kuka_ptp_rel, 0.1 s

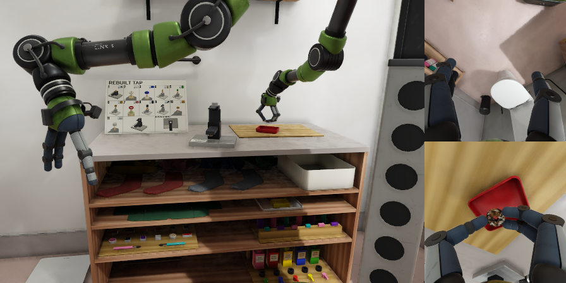R joints 39 18 61 27 -45 139, 534 -539 60, 3 0 -100, -98 19 -3, 22, tips 0 -21 128, 12 19 131, -12 19 131. L joints 41 32 52 -27 -114 -45, 443 592 129, 0 0 -100, -100 0 0, 126, tips 0 75 145, 12 -74 147, -12 -74 147. Torso joints 782. Base. Camera -142 906 344, 56 -79 -24, -81 -58 1

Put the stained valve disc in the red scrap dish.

R: PTP_REL {A1 -0.01, A2 0.03, A3 -0.06, A4 0.00, A5 0.02, A6 0.00}
R: GRIP(7.6)
